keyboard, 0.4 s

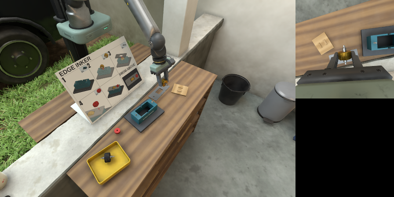R 87 618 662, 20 97 -17, -72 2 -69, 39. Base. Camera 732, 0 75 66, 100 0 0

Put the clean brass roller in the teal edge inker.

> a1 r1 s4 k1 q2 x10
